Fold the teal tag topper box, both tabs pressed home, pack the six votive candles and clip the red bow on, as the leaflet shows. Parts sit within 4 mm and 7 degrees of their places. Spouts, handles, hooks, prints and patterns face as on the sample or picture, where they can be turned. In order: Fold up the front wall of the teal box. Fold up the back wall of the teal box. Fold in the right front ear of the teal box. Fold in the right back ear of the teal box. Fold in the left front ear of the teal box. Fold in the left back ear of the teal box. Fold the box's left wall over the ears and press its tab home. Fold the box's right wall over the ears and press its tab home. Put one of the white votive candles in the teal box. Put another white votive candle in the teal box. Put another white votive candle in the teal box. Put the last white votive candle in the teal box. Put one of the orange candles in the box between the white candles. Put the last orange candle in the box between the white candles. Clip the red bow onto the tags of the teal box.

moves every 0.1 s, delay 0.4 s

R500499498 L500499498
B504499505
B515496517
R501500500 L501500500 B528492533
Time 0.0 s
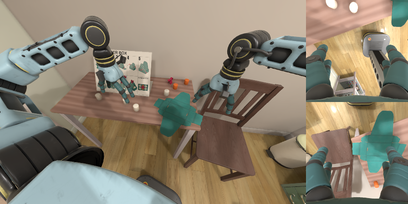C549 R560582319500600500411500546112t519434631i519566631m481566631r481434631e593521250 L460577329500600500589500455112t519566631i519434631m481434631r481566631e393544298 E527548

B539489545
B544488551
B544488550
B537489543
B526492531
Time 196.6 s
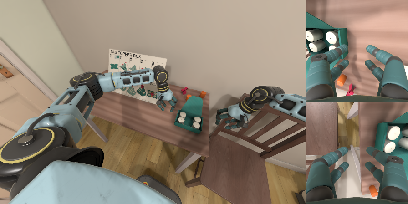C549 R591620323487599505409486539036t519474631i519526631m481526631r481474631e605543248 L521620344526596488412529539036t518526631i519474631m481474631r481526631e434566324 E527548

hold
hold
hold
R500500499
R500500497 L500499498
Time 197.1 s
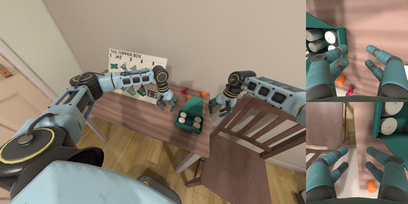C549 R589619335500600500408500540036t519474631i519526631m481526631r481474631e592546260 L521620343526596488412529539036t518526631i519474631m481474631r481526631e434566324 E527548

R501499496 L501499497 B501501501
R502499494 L502499495 B502502501
R502499493 L503500494 B503503501
R503500492500501500500 L503500493 B504504501
R504499490 L504500491 B505505502
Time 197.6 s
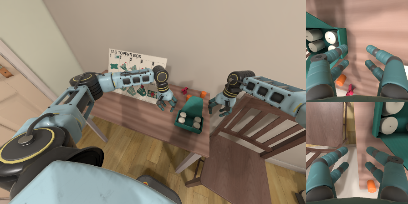C549 R589619335500600500408500540036t519474631i519526631m481526631r481474631e592546260 L521620343526596488412529539036t518526631i519474631m481474631r481526631e434566324 E527548

R505499488 L505499489500501500500 B506505502
R505499486 L506499488 B506505503
R507500484 L507499486 B507506503
R507499482500501501500 L507499485 B508507503
R507499481 L507499484500501500500 B508508503
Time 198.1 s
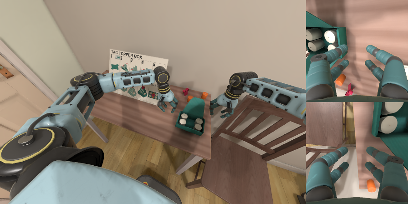C549 R590619333500600500409500541036t519474631i519526631m481526631r481474631e594545258 L522620341526596488412529539036t518526631i519474631m481474631r481526631e435567324 E527548

R508500480 L508500483 B508509504
R508500478500501500500 L509500481 B509509504
R508499477 L509499480500501500500 B510510504
R509499476500501500500 L510499479500502500500e509497502 B511510504
R510499475499502500500 L510500478e509497502 B511510504
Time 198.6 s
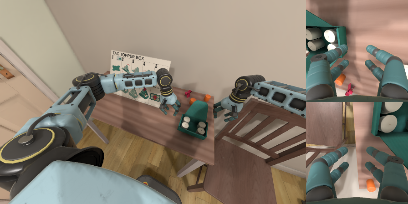C549 R593619327500600500409500541036t519474631i519526631m481526631r481474631e599542253 L525620336526596488413529540036t518526631i519474631m481474631r481526631e436567324 E527548

R510499474e512492482 L510500477e509499501 B511510505
R511499473 L511499477500501499500 B512511505
R510499473500501500500 L510499476 B512512505
R510500472500502500500 L511499476500502500500 B512512505
R510500472 L511500475500502500500 B512512505
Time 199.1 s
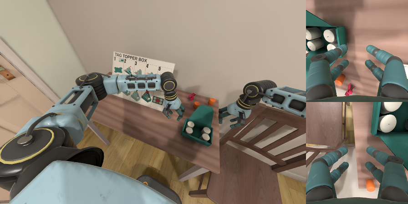C549 R597619318500600500410500543036t519474631i519526631m481526631r481474631e606540245 L529620328526596488414529541036t518526631i519474631m481474631r481526631e439567324 E527548

R510500471 L511499475 B512511505
R510499471499501500500 L511500475500502500500 B512511505
R510499471499501500500 L510499475 B513512505
R510499472499502500500 L510499474 B513512505
R509499473 L510500476500501500500 B512511505
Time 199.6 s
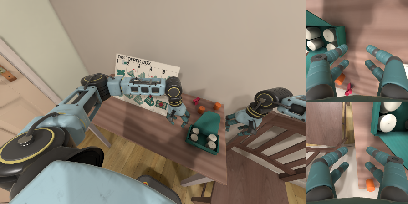C549 R601619308500600501411500545036t519474631i519526631m481526631r481474631e612537236 L533621319526596487414529543036t518526631i519474631m481474631r481526631e443568324 E527548

R509499473 L510500475 B511511505
R509499472500501500500 L510499475500502500500 B511511505
R508500473500502500500 L509499476 B511511505
R508500474 L508499478 B511511504
R508500475 L508500479500501499500 B511510504
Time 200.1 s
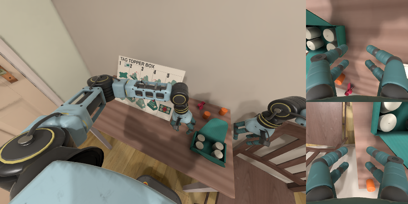C549 R606619296500600500411500546036t519474631i519526631m481526631r481474631e616536225 L538621308525596487415528545036t518526631i519474631m481474631r481526631e448569325 E527548

R507499476 L508500479 B510509504
R507499477500501500500 L508500479500501500500 B509509504
R506499478 L507499480500501500500 B509509504
R505499480 L506499482 B509508503
R504499482499501500500 L505499484500501500500 B508507503
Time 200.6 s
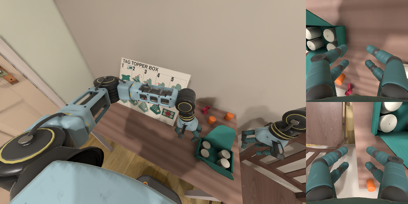C549 R609619287500600500412500548036t519474631i519526631m481526631r481474631e619537215 L542621301525596487416529546036t518526631i519474631m481474631r481526631e453570324 E527548

R505500484 L505500485e511498499 B507506503
R504500484e500500487 L504500486500501500500 B506506503
R503499486500501500500e500501488 L503499488 B505505502
R502499488 L502499490 B504504502
R502499490 L502499491500501499500 B504503501
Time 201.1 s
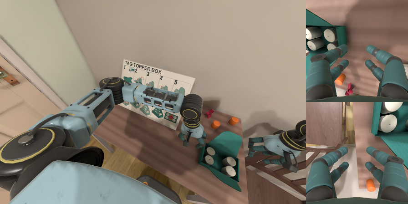C549 R612619279500600500413500549036t519474631i519526631m481526631r481474631e620539206 L545621293525596486416528547036t518526631i519474631m481474631r481526631e458570324 E527548

R502499492 L502500493 B503503501
R501499494 L501500494
B501501501
R499499497 L499499497
hold
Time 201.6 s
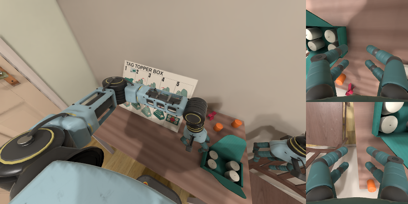C548 R613619274500600500413500550036t519474631i519526631m481526631r481474631e620540202 L546620289525596486417529548036t518526631i519474631m481474631r481526631e461570324 E527548

hold
E496501
E479504
E449508
E415514
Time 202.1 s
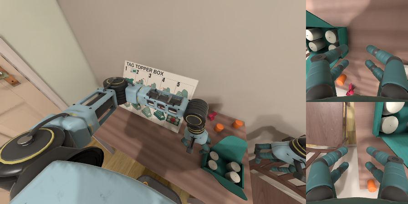C549 R614619273500600500413500550036t519474631i519526631m481526631r481474631e620541200 L547620288525596486417529548036t518526631i519474631m481474631r481526631e462570324 E527548

E386519
E368522
E364522
E374521
E397517
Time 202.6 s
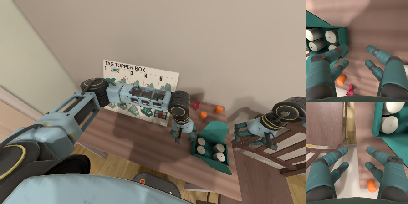C551 R600618299500600500404500528036t519474631i519526631m481526631r481474631e623540230 L531619298528596492408529527036t518526631i519474631m481474631r481526631e440569313 E514550

E431511
hold
hold
hold
hold
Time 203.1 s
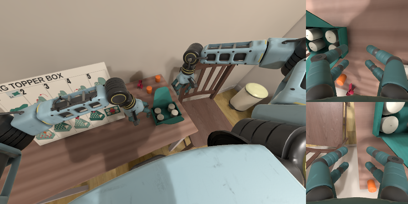C557 R535616348500600500407500463036t519474631i519526631m481526631r481474631e596537308 L481617305527596511411529465036t518526631i519474631m481474631r481526631e400567260 E476557

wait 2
R502499496 Lt500501500i500498500m500498500r500501500
R514500482e520517487 L499499499t500513500i500486500m500486500r500513500
R526502470e536532474 L498499499t500525500i500475500m500475500r500525500
R529502474 L498498499t500533500i500466500m500466500r500535500
R523502490 L498498499t500525501i500472500m500472500r500529500
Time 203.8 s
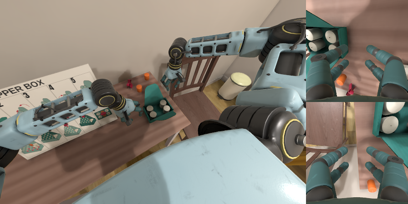C558 R524615350500600500411500455036t519474631i519526631m481526631r481474631e589537316 L475617303526596513414529458036t518526631i519474631m481474631r481526631e398566252 E471557

R505501517e496504505 L497499500500499499500i500481499m500481499r500519499
R488501539e476494523 L495500501499496498500t500508500
R475501553e459487535 L494500500496491495500
R467500557e451486537 L494500499494485492500
R461500556 L494500498492481490500
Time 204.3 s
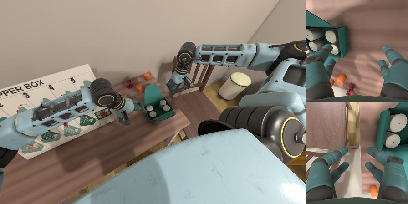C558 R532616344499600500411500455036t519474631i519526631m481526631r481474631e598546309 L474616304526596514414529458105t518561632i519440632m481440632r481560632e397566252 E471557

R455500551 L494501498491479489500
R448501545 L494501497491479488500
R442502540 L493501498491478488500
R439502537 L494501497491478488500
R437502535 L494501497491478488500
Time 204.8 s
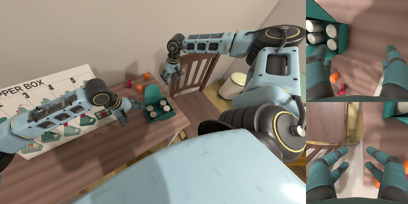C558 R523617364501600499411500455036t519474631i519526631m481526631r481474631e585542320 L472617303532594512425533443112t518567632i519434631m481434631r481566631e396568249 E471557

R437503533 L495501496491478488500
R439503530 L495501496491478488500
R455502520 L495501496491478488500
R473501510 L496502496491479488500
L497501496491479488500
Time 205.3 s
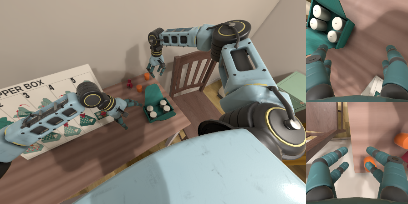C558 R501618381501600499411500455036t519474631i519526631m481526631r481474631e558543330 L471617303543589512452534419112t518567632i519434631m481434631r481566631e393572243 E471557

L498501495491479488500
L498501495491478488500
L497501496491478488500e493504483
R500499499 L497501496491478488500
L498501496491478488500
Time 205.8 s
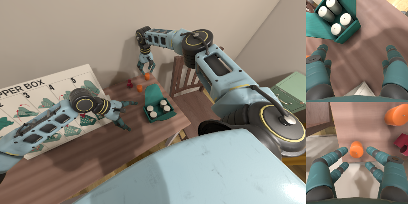C558 R487619387500600499411500455036t519474631i519526631m481526631r481474631e536549329 L469618302554583515483528406112t518567632i519434631m481434631r481566631e390576236 E471557

L499501495491478488500
L499501495491479488500
L499500495491479488500
L499500496491480489500
L500500497493485492500
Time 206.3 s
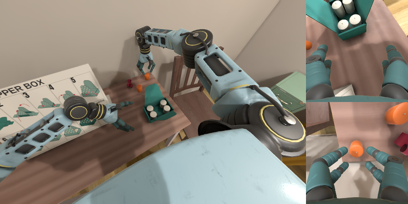C558 R487619388500600500411500455036t519474631i519526631m481526631r481474631e535549329 L468618301561576523516516403112t518567632i519434631m481434631r481566631e387578229 E471557

hold
hold
hold
hold
hold
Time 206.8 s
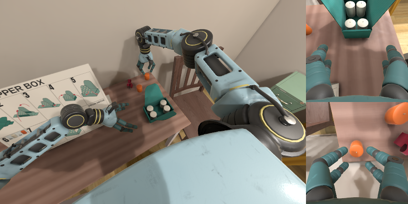C558 R487619388500600500411500455036t519474631i519526631m481526631r481474631e535549329 L468618300564570531542501409112t518567632i519434631m481434631r481566631e386580222 E471557

hold
hold
R501499498
hold
hold
R501499498
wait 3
R501513499
R502525500
R502528500
R501521499t500506500i500493499m500495500r500505500
R501512499t500512500i500488499m500489500r500511500
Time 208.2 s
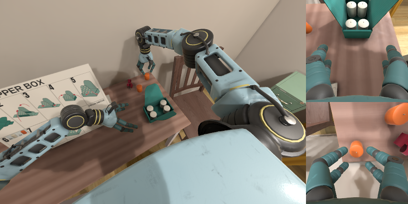C558 R487619387500600500411500455036t519474631i519526631m481526631r481474631e536549329 L468618300564570531544500410112t518567632i519434631m481434631r481566631e386580222 E471557

R501506498i500489500m500489500r500511500
Rt500502499i500496499m500496499r500504499
Rt500503498i500492497m500493497r500507497
Rt500507497i500488496m500488496r500511496
Ri500490496m500489496
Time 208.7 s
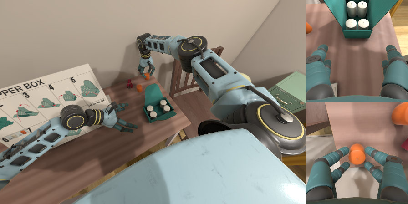C558 R487627388500600500411500455026t519480631i519521631m481522631r481478631e534554329 L468618300564570531544500410112t518567632i519434631m481434631r481566631e386580222 E471557

Rt500506498
Ri500492497m500491497
R501494498
R501487498
R505469496
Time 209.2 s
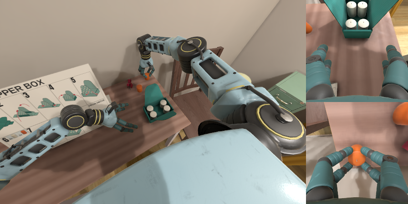C558 R487628388500600500411500455013t519485630i519515630m481516630r481483630e533554329 L468618300564570531544500410112t518567632i519434631m481434631r481566631e386580222 E471557

R513454492
R530456483
R546468473500501500500e567468500
R559483466e577476494
R565493461e579484487 L501499499
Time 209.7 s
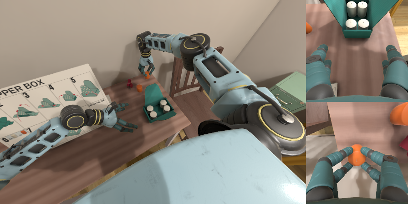C558 R488623387500600500411500455013t519485630i519515630m481516630r481483630e535552329 L468618300565570531544500410112t518567632i519434631m481434631r481566631e386580222 E471557

R565498458e577491480
R563499454
R557500448
R550500441
R543500435
